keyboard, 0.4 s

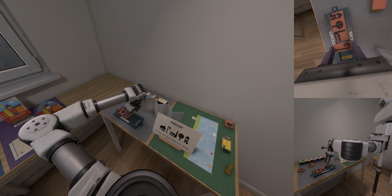R -110 507 450, -30 93 23, 59 -1 81, 55. Base. Camera 593, 0 65 76, 100 0 0

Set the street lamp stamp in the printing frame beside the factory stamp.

> a2 f18 s1 q1 j1 x9
